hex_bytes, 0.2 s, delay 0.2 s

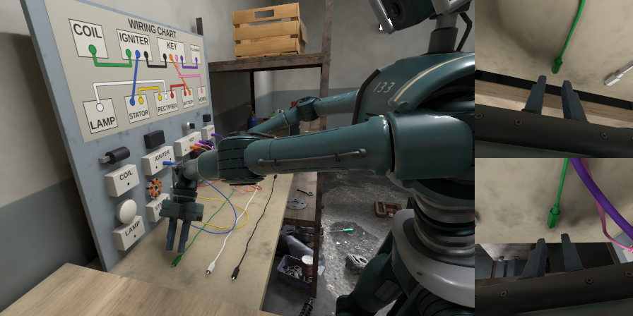R -2 433 1125, -5 82 56, -100 0 -10, 24. L -194 422 529, -18 82 -54, 95 0 -31, 25. Base. Camera 471, -2 32 95, 100 6 0

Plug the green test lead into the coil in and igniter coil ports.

8B18338197ED8037E8C8C85D80C86D800800800C60800800800
